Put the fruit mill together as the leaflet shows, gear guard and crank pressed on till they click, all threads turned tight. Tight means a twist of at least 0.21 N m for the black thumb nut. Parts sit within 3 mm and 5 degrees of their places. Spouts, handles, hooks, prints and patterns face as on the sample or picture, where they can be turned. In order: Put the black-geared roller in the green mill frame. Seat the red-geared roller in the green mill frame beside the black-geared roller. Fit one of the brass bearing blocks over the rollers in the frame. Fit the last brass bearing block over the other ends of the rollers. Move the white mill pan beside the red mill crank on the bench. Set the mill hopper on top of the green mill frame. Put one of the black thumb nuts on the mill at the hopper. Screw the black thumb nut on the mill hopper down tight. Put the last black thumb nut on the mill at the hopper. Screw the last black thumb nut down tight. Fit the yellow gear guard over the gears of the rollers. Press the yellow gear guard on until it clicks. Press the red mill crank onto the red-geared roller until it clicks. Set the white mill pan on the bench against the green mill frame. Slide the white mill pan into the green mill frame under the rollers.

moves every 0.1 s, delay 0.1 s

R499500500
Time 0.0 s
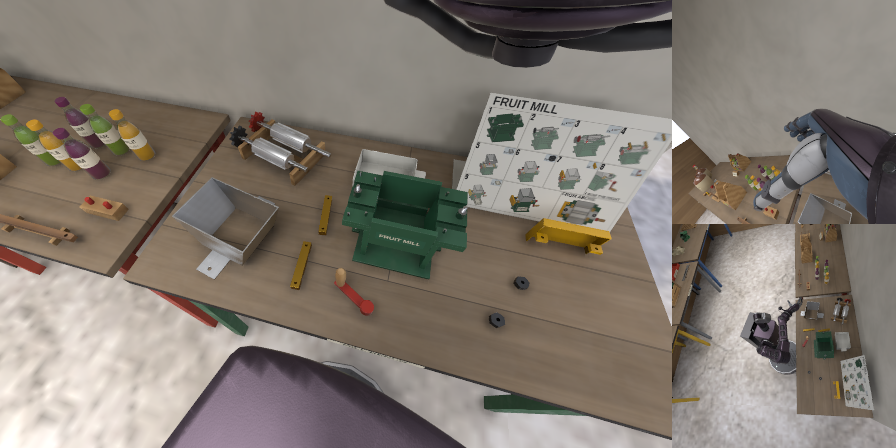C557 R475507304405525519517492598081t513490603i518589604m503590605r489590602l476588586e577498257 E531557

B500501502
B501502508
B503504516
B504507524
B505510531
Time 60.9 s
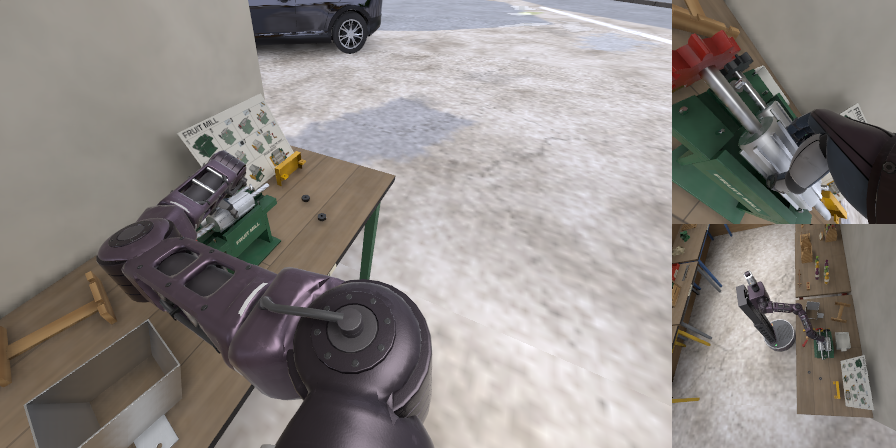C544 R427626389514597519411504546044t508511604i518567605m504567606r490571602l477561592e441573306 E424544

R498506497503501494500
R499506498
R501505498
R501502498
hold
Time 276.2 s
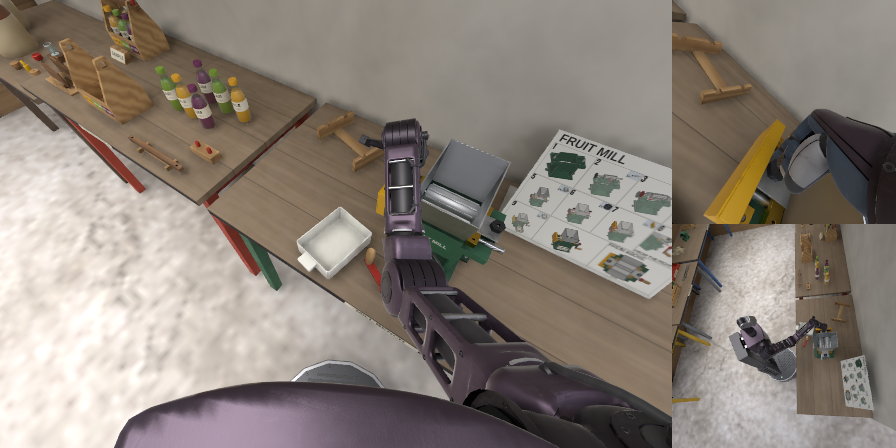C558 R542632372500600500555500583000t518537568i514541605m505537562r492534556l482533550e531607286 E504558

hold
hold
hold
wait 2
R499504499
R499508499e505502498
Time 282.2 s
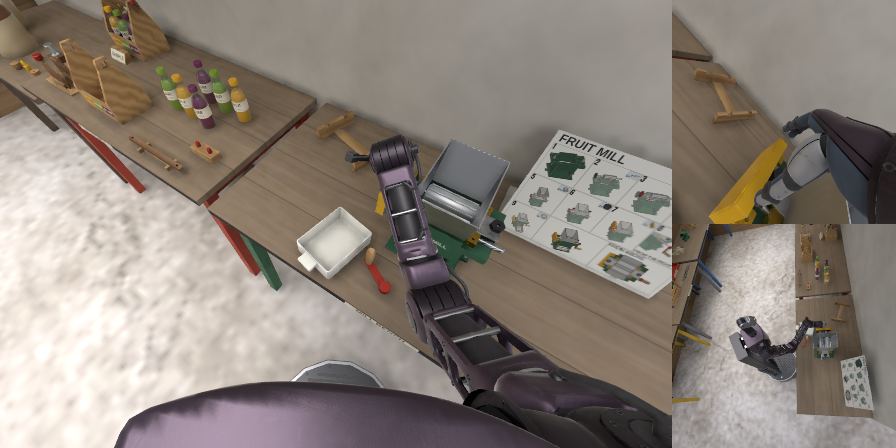C558 R534625369508598519537479591081t513491604i519588605m505587605r492534556l482533550e541614279 E504558

hold
Ri500499501
hold
Ri500500501
hold
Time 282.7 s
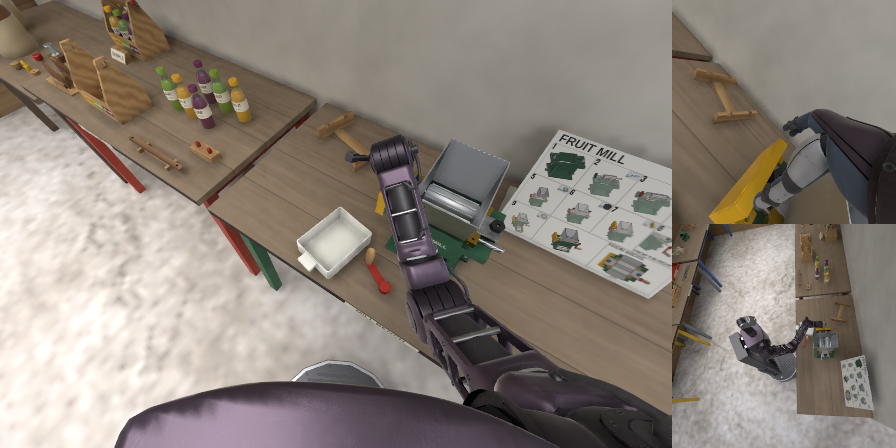C558 R534625369508598519537479591081t513490603i520589604m505589605r492534556l482533550e541614279 E504558

R496500498500499500500t500515501i500489501m500490500
R489502494499496500500t500517501i500488500m500487500
R479504488499493501500t500516501i500489500m500488500
R467506480498490502500t500507500i500490499m500488500e483509485
R463511471496486503500t500506500i500494500m500493500e481513477
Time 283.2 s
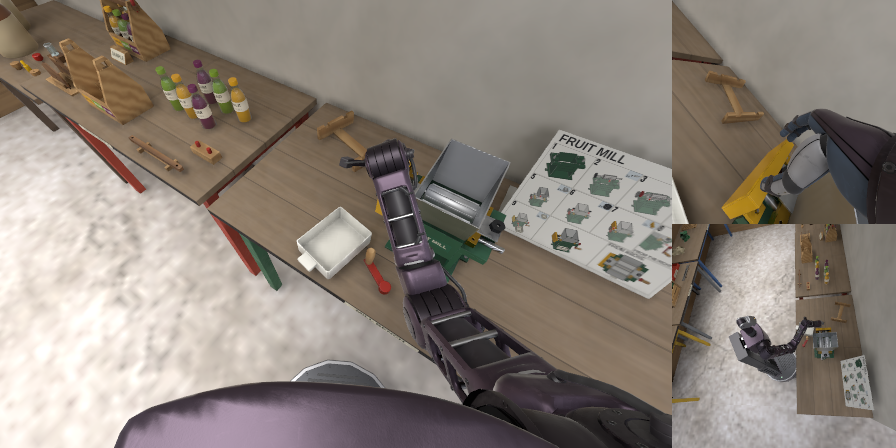C558 R529626366506598519531481593058t513506604i520576605m505577605r492534556l482533550e540615278 E504558

R470519462495483503500i500494500m500495500e498517470
R486528456495481504500t500504500i500499500m500499500e525519465
R504535453495481504500t501515498i500493500m500493499r500500498l500500499e553515463
R517539453495481504500t500504500i500498500m500498500r500500499e569508463
R523541454494481504500t500498500m500498500r500499500l500501500e566502461
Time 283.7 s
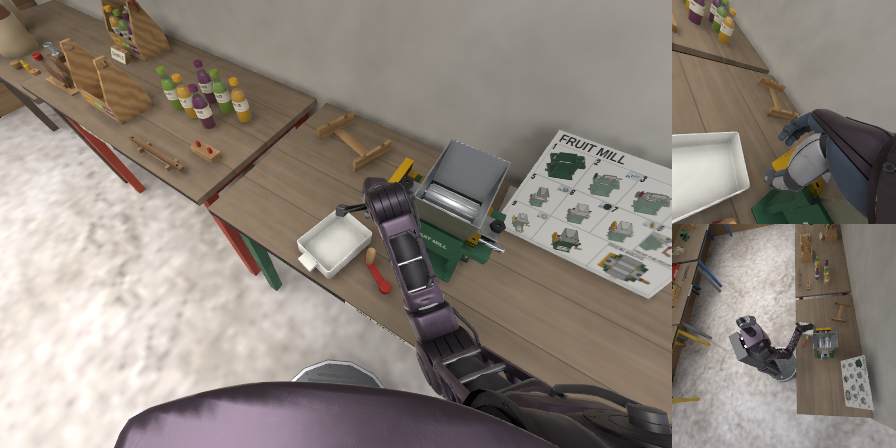C558 R521639346496599511503489599038t513517604i520567605m505568605r492534555l482533550e546623263 E504558

R523542456494481505500r500500501l500500501e555497459
R523541457494481505500
R522540458495481504500
R521537461495482504500
R518532468496484503500
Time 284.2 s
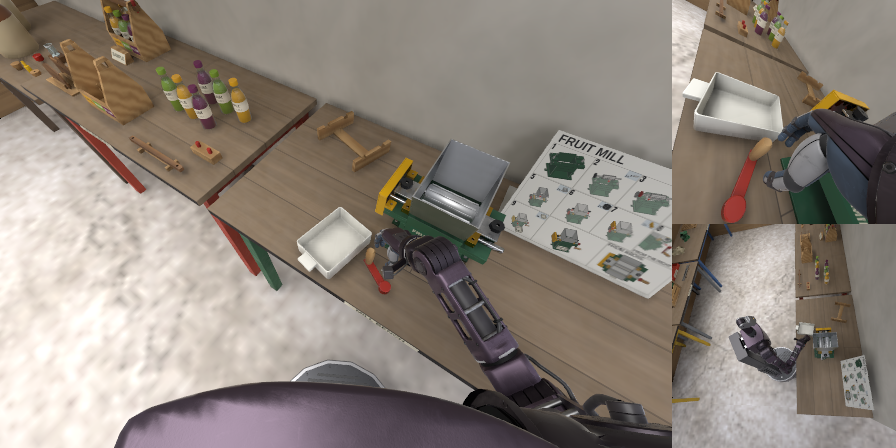C558 R531659324487599499471497596043t513511604i520567605m505568605r492534556l482533550e573621244 E504558

R513523477497489502500
R507515485498493501500
R502507494498497501500
R500503498
hold
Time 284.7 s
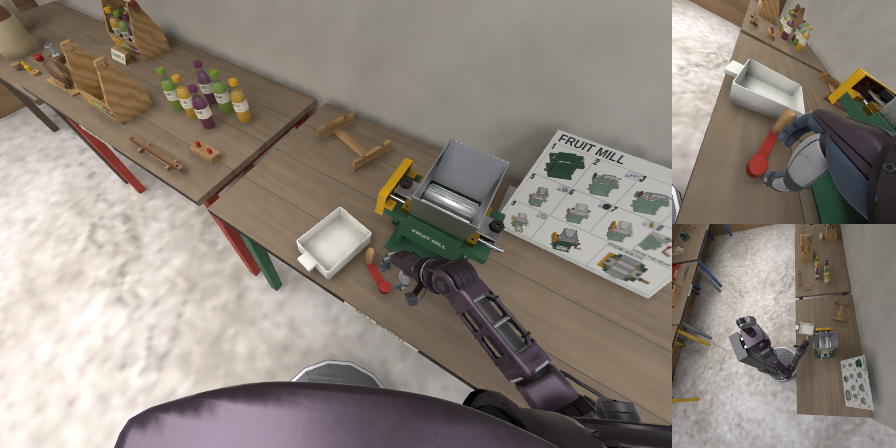C558 R536668315484598493457500590043t513511604i520567605m505568605r492534556l482533550e583616238 E504558

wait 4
R499500501
hold
hold
hold
R498507500
R497515499
R496521499500499500500
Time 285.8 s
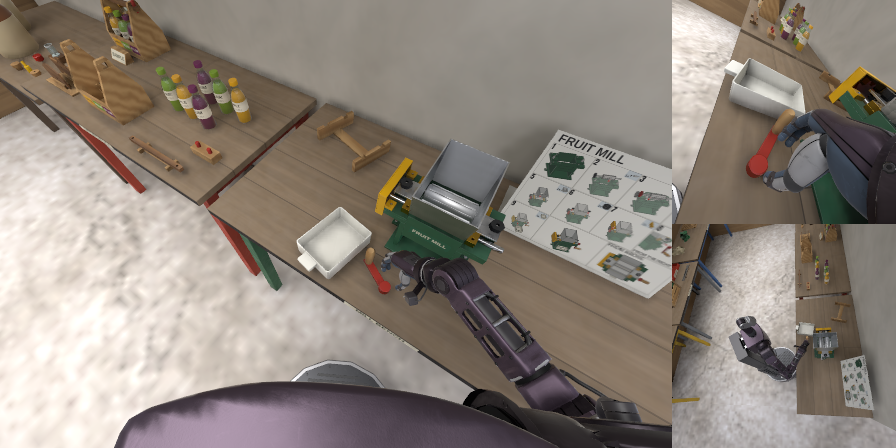C558 R536669315484598492457500590043t513511604i520567605m505568605r492534556l482533550e583616239 E504558

R495523499
R496521499
R496519498
R497516498
R497513499
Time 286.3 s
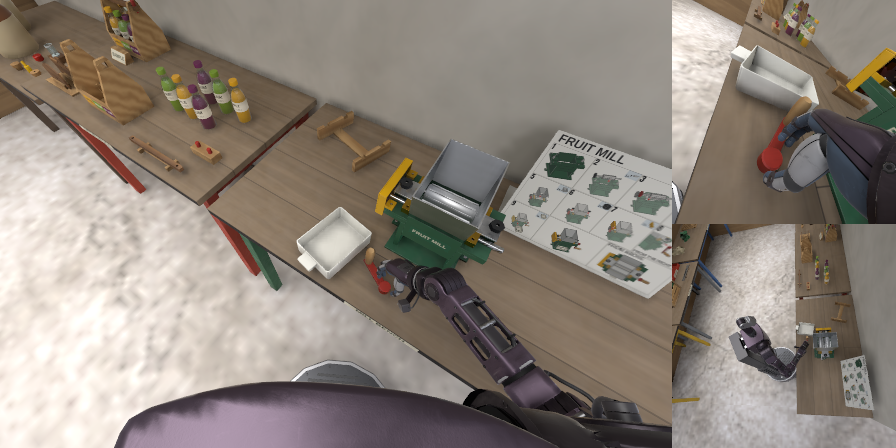C558 R535679314484598492456500590043t513511604i520567605m505568605r492534556l482533550e579619239 E504558

R498507500
hold
Rm500501501
Rt500506500i500495500m500496501
hold
Ri500495500m500496500
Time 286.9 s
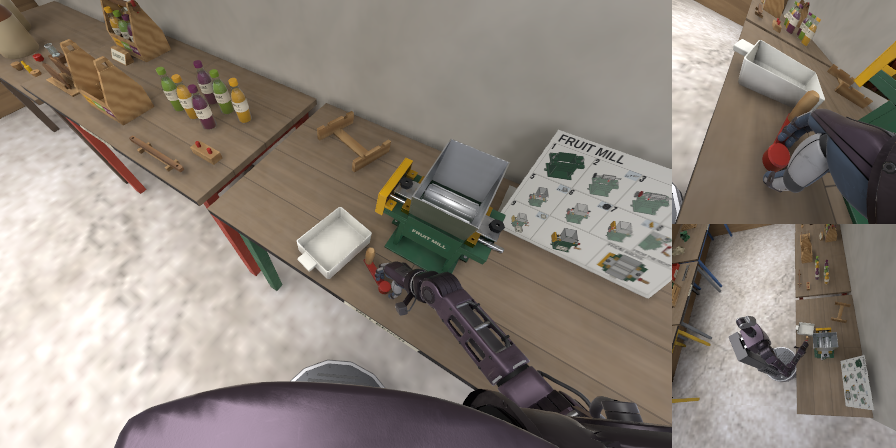C558 R534683314484598493456500590042t513512604i520566605m505567605r492534556l482533550e578619240 E504558

Rt500504500i500495500m500495500
Rt500503500i500495500m500495500
Ri500495500
Rt500498500i500495500m500495500
Ri500501500m500495500
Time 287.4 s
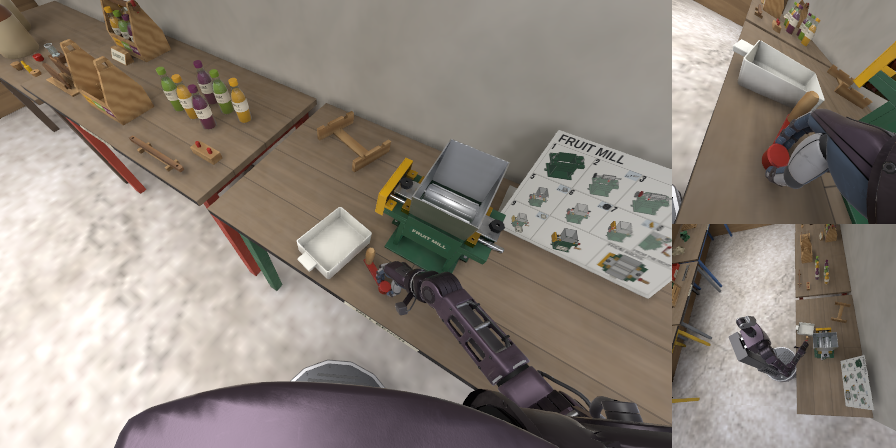C558 R534682315484598493456499590031t513517604i520558605m506563605r492534556l482533550e578619240 E504558

Ri500501500m500495500
Rm500495500
Rm500494500
hold
Rm499494500
Rm499494500
Rm499494500
Rt500501500i500499500m500499500
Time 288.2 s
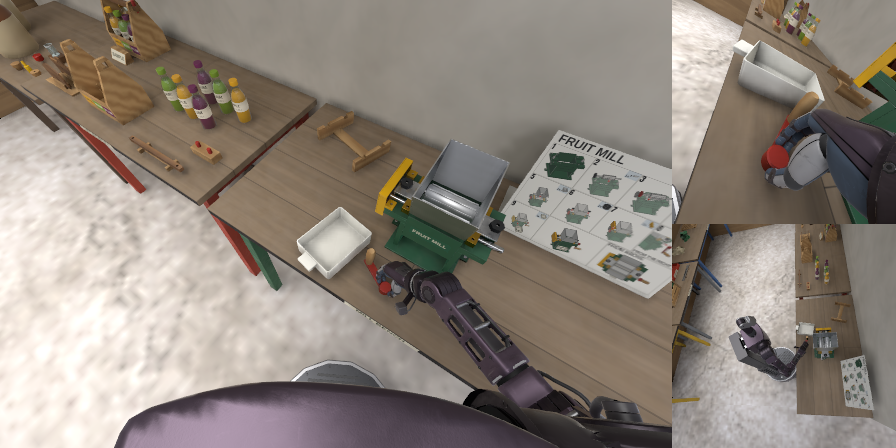C558 R534682315484598493456499590030t513515604i520559605m505556606r492534556l482533550e578619240 E504558

Rt500510499i499495499m500495498r500500499l500500499
Rt501519496i499491498m500491496r500500497l501500498
Rt502524494i499489497m499488495
Rt502523493m499488495l501500498
Rt502523493i498489497m499487495r500500498l501500498
Rt502523493r500500498
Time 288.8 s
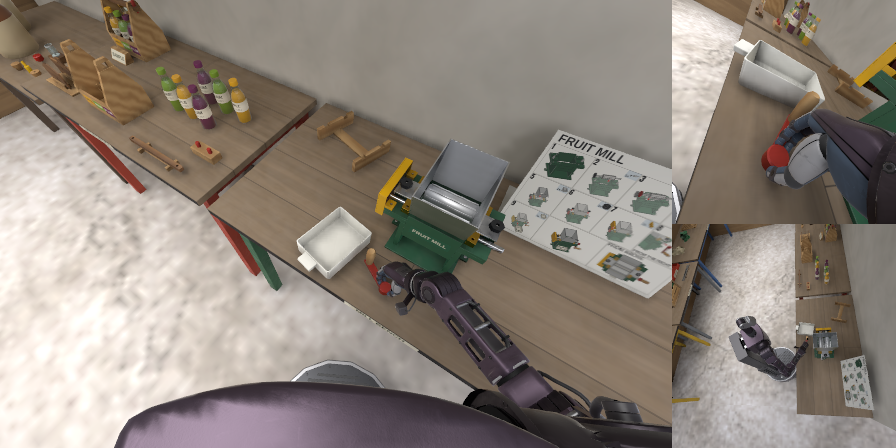C558 R534683314484598493456500590025t513518604i520556605m505555605r492534553l483533548e578619240 E504558

Rr500500498l500500498
hold
R499497500r500500498l500500498
R499490500
R500478499t501519495i499490497m500489496r500500498l500501498
R502466497500501500500t501516497i500491498m500491497r500501498
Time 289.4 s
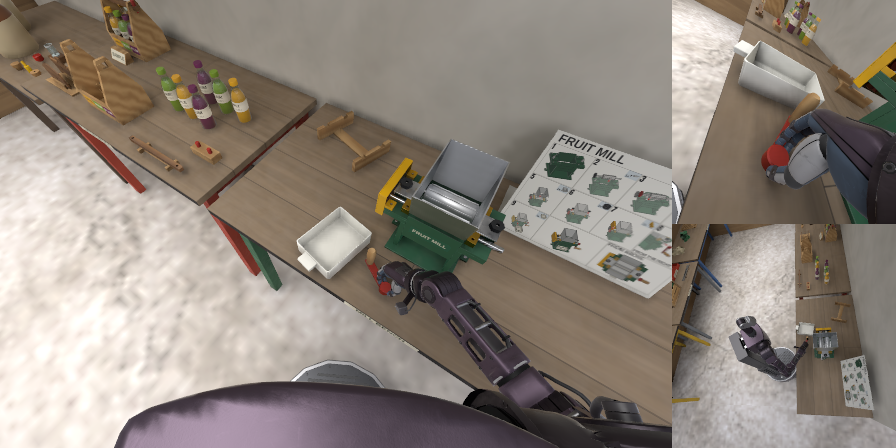C558 R534681314484598492456500590025t513519604i519556605m505555605r492533550l482533545e578619239 E504558

R508461487499503502500t501517496m500490497
R517464472496506505500t501520495i499490497m499489496l500501499
R528469462494509507500t501522493i498489496m499488494r499501499
R536473459493511509500t501523493i498488496m499487494
R541475461492512510500l500501499e537460463
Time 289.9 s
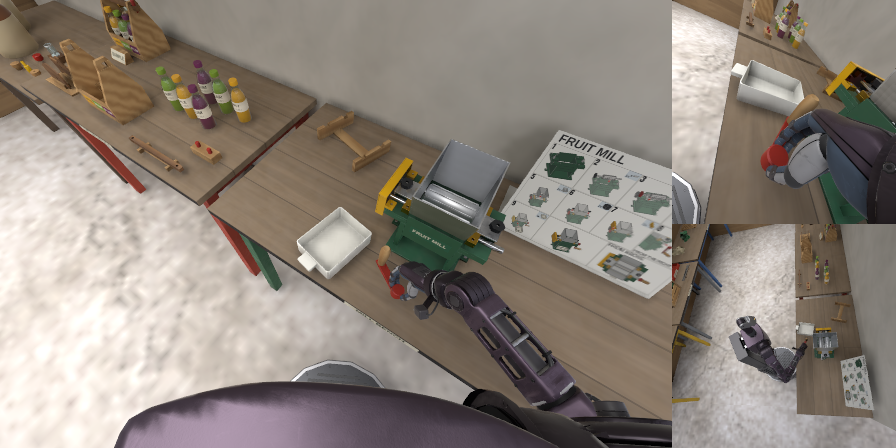C558 R541665305478597489463502593025t513518604i520556605m505555606r492535548l482534543e589612229 E504558

R545476465491513511500r500501499e536452468
R548476470490514511500
R551476475489516512500
R553477480488517513500e525445486
R554476486487518515500e513461485
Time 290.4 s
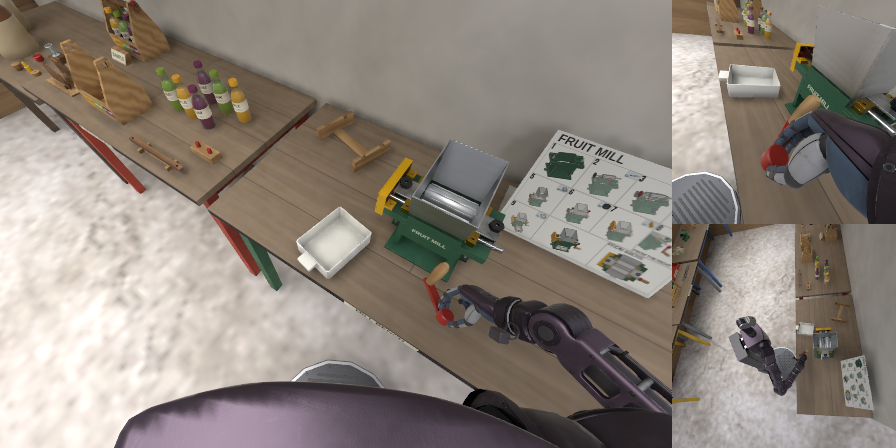C558 R563652288457589482485513598024t513518604i520556605m505555605r492536547l482535542e607587214 E504558

R556475493487520516500
R556476500486521516500
R554478509485522517500
R550481519485522518500
R544484528485522518500
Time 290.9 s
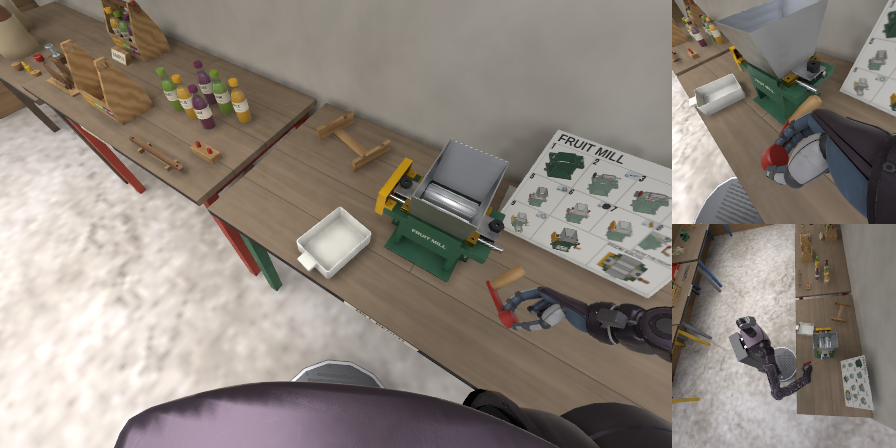C558 R590639286429569483512535593024t513518604i520556605m505555605r492536547l482535542e611575211 E504558

R537487534485522518500
R530489538485523517500
R524492540485522516500
R518495540486522516500
R514496541486521516500
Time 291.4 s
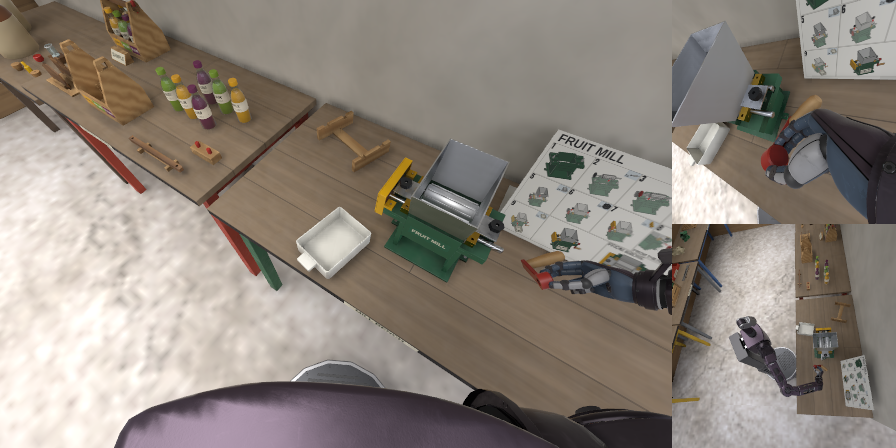C558 R608632302409540500529564571024t513518604i520556605m505555605r492536547l482535542e614575228 E504558

R509497537488519514500
R505497529491514510500
R502498518494509506500
R500498508497505503500
hold
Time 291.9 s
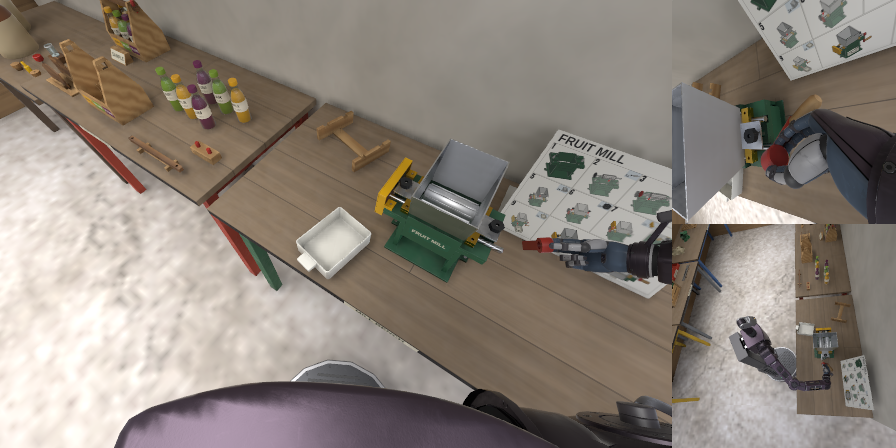C558 R613631319405522521529582548024t513518604i520556605m505555605r492536547l482535542e611583243 E504558

R499499500t500523493m500488495
hold
hold
hold
hold
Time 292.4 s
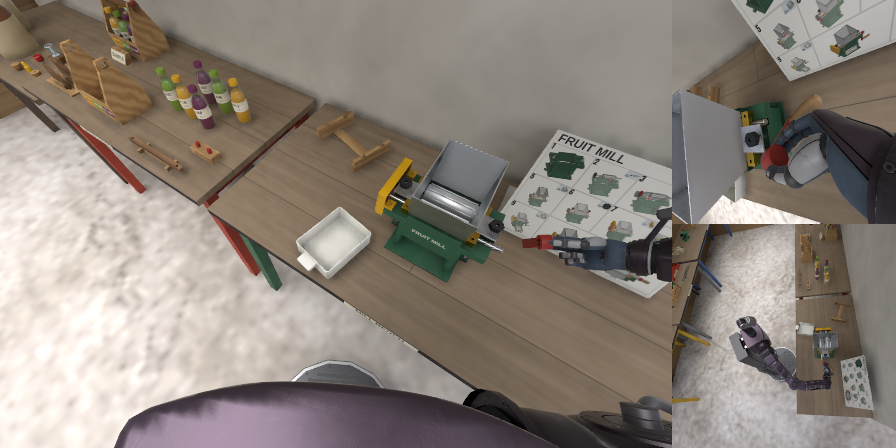C558 R613631320405521523530583547024t513518604i520556605m505555605r492536547l482535542e611583244 E504558

hold
R498498499
hold
hold
R499499499
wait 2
E493498
E471494
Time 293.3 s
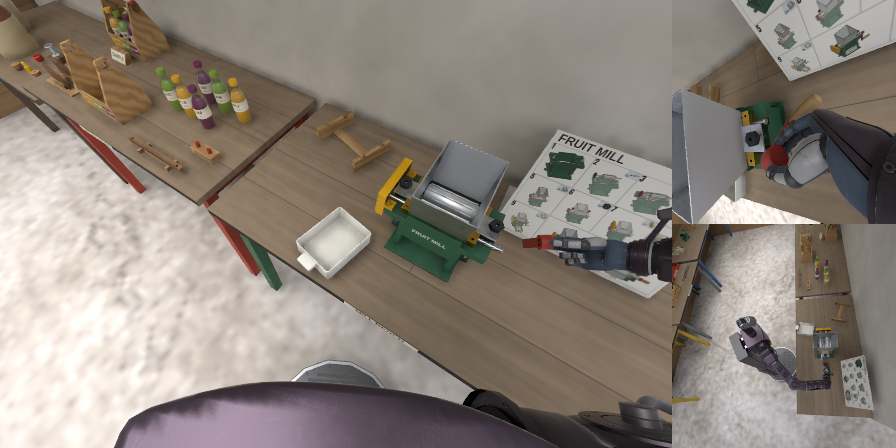C558 R613630319405521523530583547024t513518604i520556605m505555605r492536547l482535542e611583244 E504558

E439487
E407481
E386476
E383475
E398479
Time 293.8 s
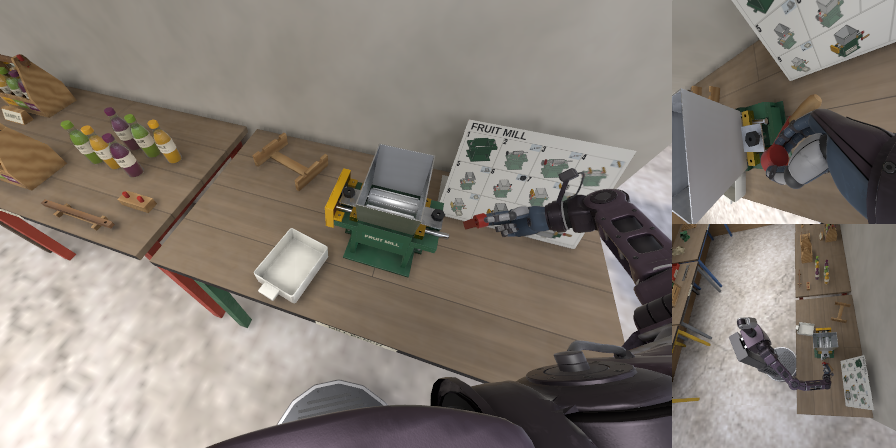C554 R579632350403521491513583554024t513518604i520556605m505555605r492536547l482535542e602584277 E486554

E431485
hold
hold
hold
hold
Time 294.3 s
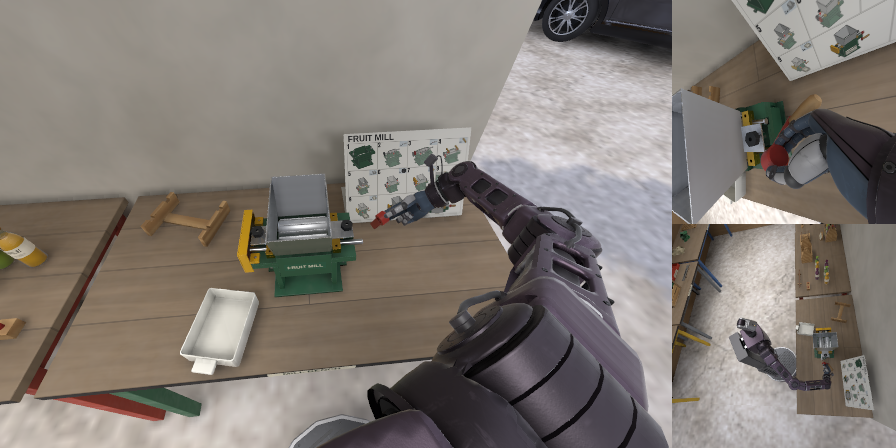C550 R532633369412521457493583555024t513518604i520556605m505555605r492536547l482535542e579585309 E465550

hold
Rt499523492
hold
R500501497498502501500
R500504495494506501500
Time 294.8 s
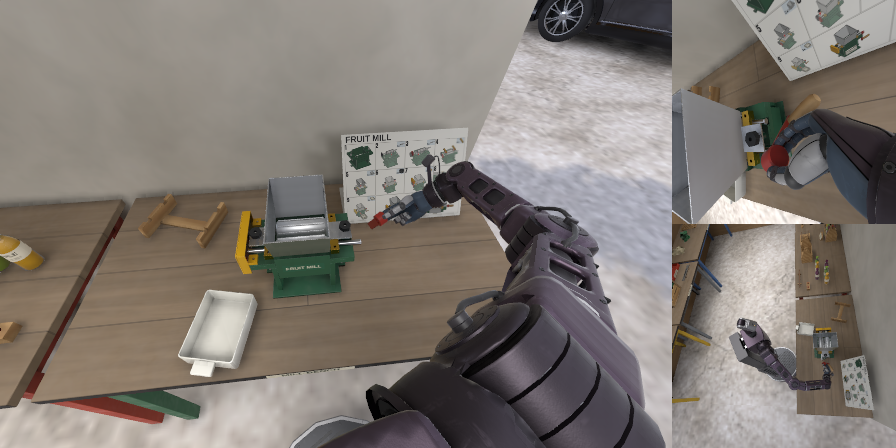C550 R531633369413521456492583555024t512519604i520556605m505555606r492536547l482535542e578585310 E464549

R501510491488512502500
R502514488483517502500
R502519487480520503500
R500522488479521503500t502523493
R495528491478520503500
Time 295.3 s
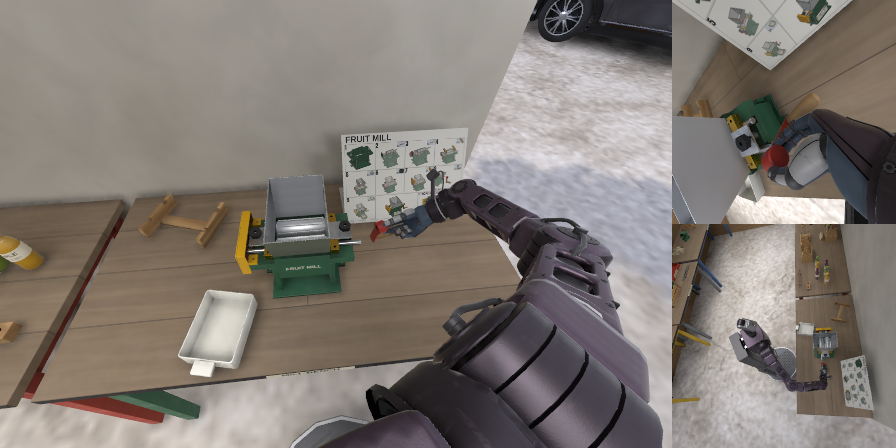C550 R532640365403509476500594533024t511519604i520556605m505555606r492536547l482535542e582587305 E464549

R489531495480519503500
R487528498485515502500
R487521499491509501500
R491511499496504500500
R495505499
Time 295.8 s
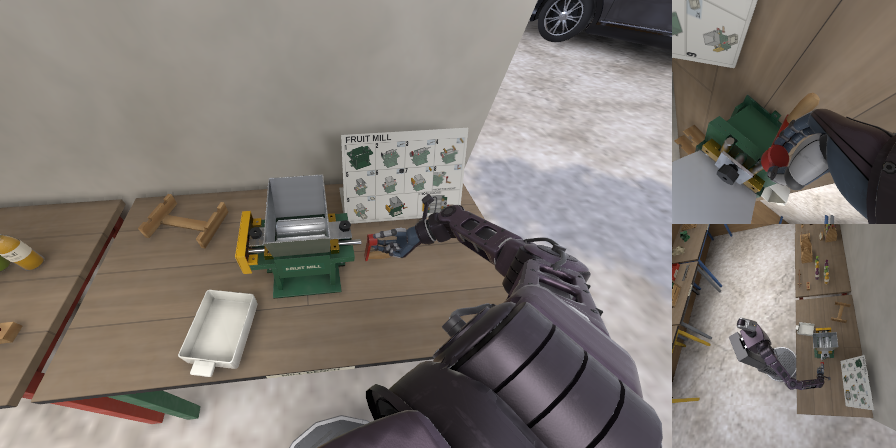C550 R527652364400501500501600506024t511519604i520556605m505555606r492536547l482535542e578595303 E464549

R499500499500500500500
R500499499500500500500t503523493i498488496
hold
R499499499
hold
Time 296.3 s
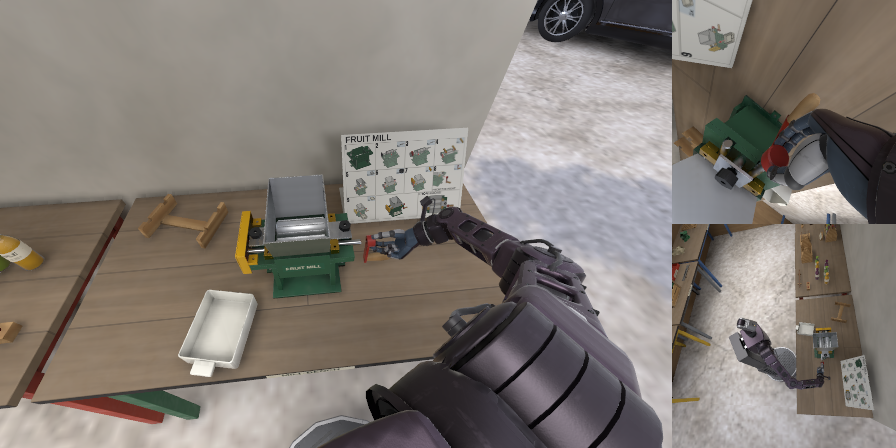C550 R527653364400501500501600506024t512519604i520556605m505555606r492536547l482535542e577596303 E464549

hold
R496500499499500500500
R494500499497500499500
R492500499497499499500
R493500499497499499500
R495500499
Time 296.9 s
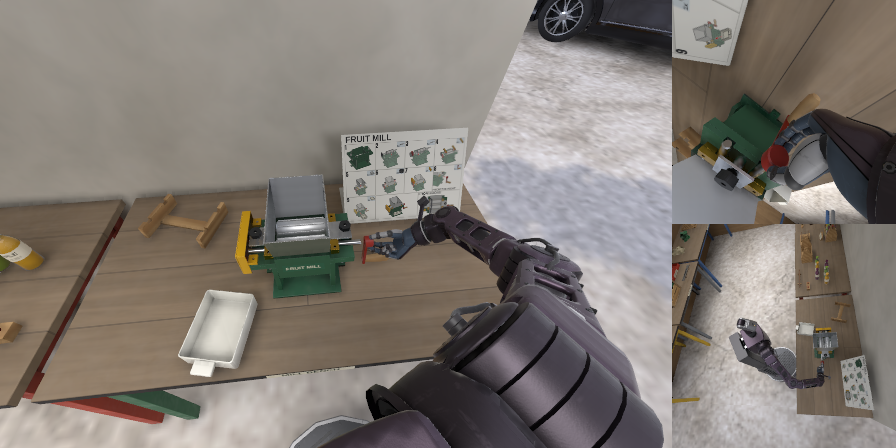C550 R525653364400502500502600503024t512519604i520556605m505555606r492536547l482535542e577596304 E464549

hold
hold
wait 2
R497499498500501500500t503523493
R494499498500501501500
R493499498
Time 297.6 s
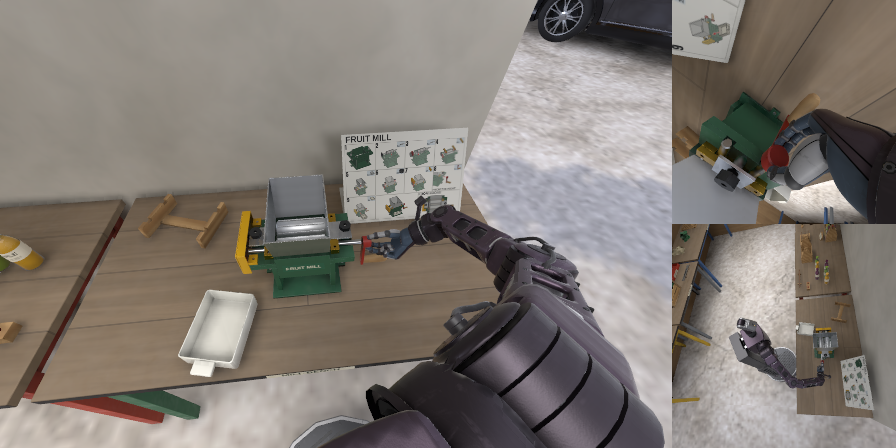C550 R524654364400502500502600501024t512519604i520556605m505555606r492536547l482535542e576596304 E464549

R493499498
R493499498
R494499498
hold
R498499499
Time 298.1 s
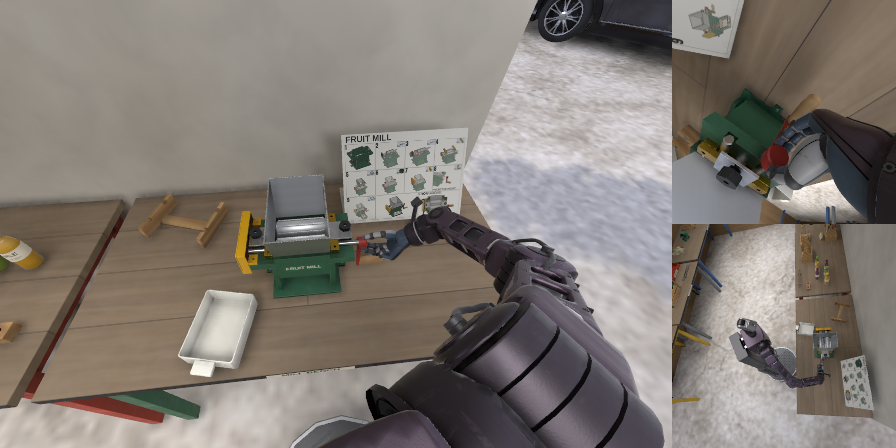C550 R521654364400501500501600501024t513519604i520556605m505555606r492536547l482535542e576596304 E464549

hold
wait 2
R498499499t505536485i497481493m499481491r500500501l500500501
R497499499t507548471i496473487m498474485
Rt508549469i497472486m499473484
Rt507550468i496470485m499472483r500501500
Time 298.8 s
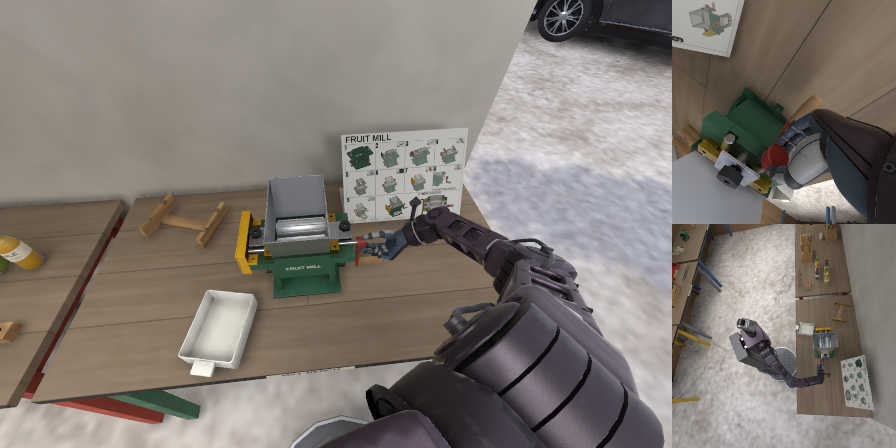C550 R520654364400501500501600501023t514519604i519556605m504554605r492536547l481535543e576597304 E464549

Rl500500499
hold
hold
hold
hold
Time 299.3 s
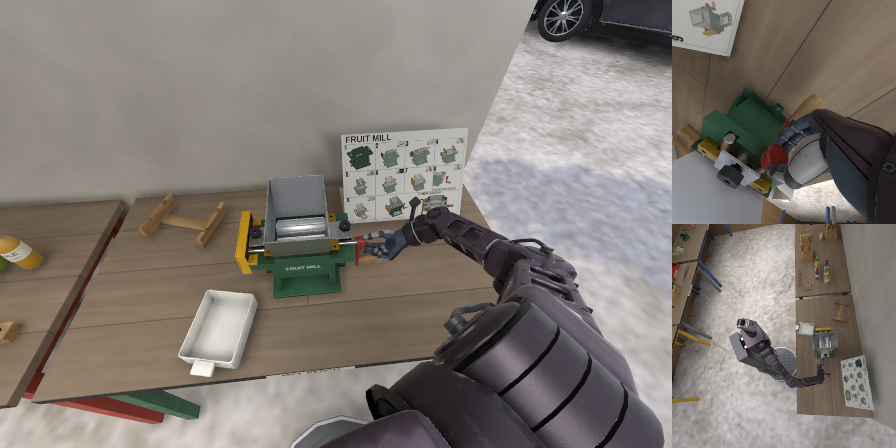C550 R520654364400501500501600501023t514519604i521555605m505554605r492536547l481535543e576597304 E464549

R499499499503500500500e502498500
R499500499505500500500e503498499
R498500499504500500500
R496499499503500500500
R494499499
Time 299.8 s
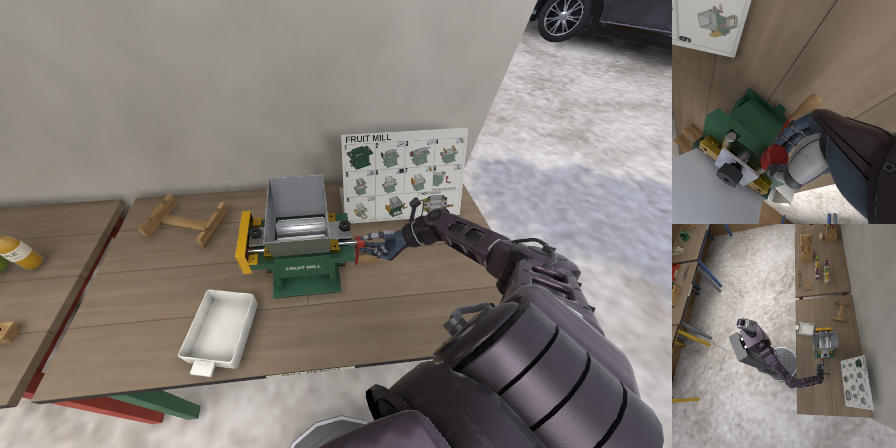C550 R519654364400501500501600506023t514519604i521555605m505554605r492537547l481535542e576596304 E464549

R493499498
R491499498
R491499498
R489499498
R487499498
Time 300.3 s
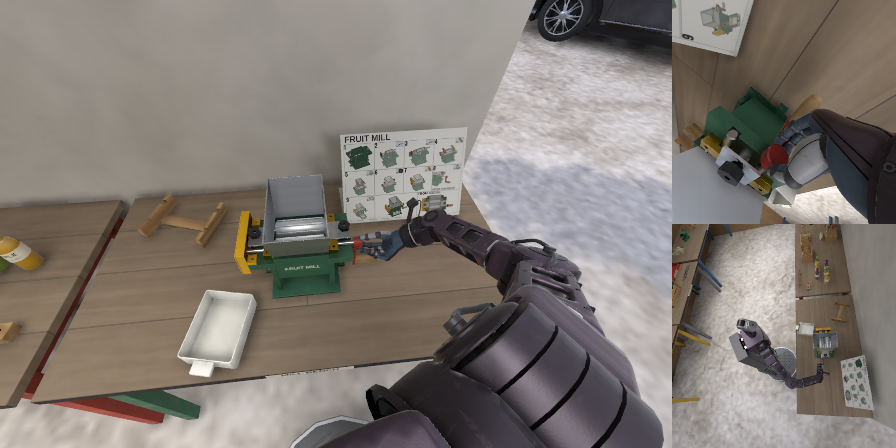C550 R517654363400501501501600507023t514519604i521555605m505554605r492537547l481535542e576596303 E464549

R486499498
R485499498
R484499498t507551466i495473487
hold
hold
